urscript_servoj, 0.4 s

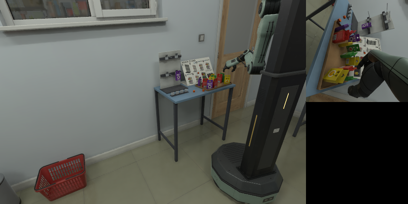R joints 31 3 103 43 -77 -109, 583 -140 157, 56 -24 -79, 40 92 1, 44, tips 20 13 149, 20 99 150, 8 53 90, -13 48 80. Torso joints 783. Base. Camera -875 985 622, 89 -16 -43, -21 -98 -8
servoj([0.5420, 0.0473, 1.7984, 0.7542, -1.3479, -1.9009])
rq_move(157)
set_thumb([0.020, 0.013, 0.149])
set_index([0.020, 0.099, 0.150])
set_middle([0.008, 0.053, 0.090])
set_ring([-0.013, 0.048, 0.080])
set_torso([0.783])
set_base([0.000, 0.000, 0.0000])

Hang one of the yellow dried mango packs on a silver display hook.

servoj([0.5382, 0.0311, 1.7302, 0.7592, -1.2726, -1.9596])
rq_move(156)
set_thumb([0.020, 0.012, 0.148])
